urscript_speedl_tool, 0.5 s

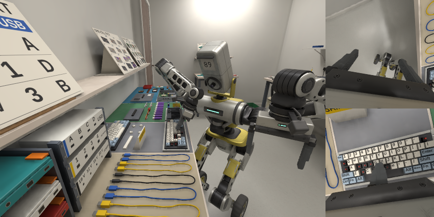R 69 383 733, -43 90 2, 5 0 100, 0. L 304 286 355, 0 100 0, -82 0 57, 110. Base. Camera 1239, -1 35 94, 100 4 0

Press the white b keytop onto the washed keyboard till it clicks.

speedl(in_tool([-0.013, 0.001, 0.027, 0.00, 0.00, 0.00]), a=5) # right
rq_move(255) # right
speedl(in_tool([0.000, 0.000, 0.000, 0.00, 0.00, 0.00]), a=5) # left
rq_move(0) # left
set_base([0.000, 0.000, 0.000])
